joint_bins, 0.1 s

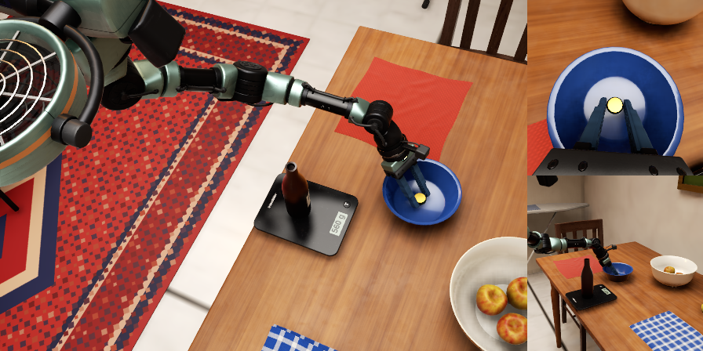R joints -55 56 72 54 -71 -52 -148, 649 192 769, 53 -20 -82, -34 -94 1, 31. Torso joints 569. Camera 735 -452 1957, -34 40 -85, 89 44 -14

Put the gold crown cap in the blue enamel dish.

128 128 128 127 128 128 129 133 128
